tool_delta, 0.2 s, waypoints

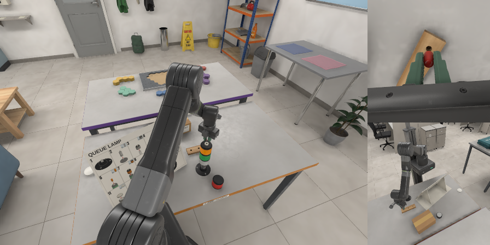R 138 777 664, 0 100 0, 78 0 -63, 14. Base. Head -31 43. Camera 835, 0 68 73, 100 0 0

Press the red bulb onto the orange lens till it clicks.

R497500453500500500486 B500500500
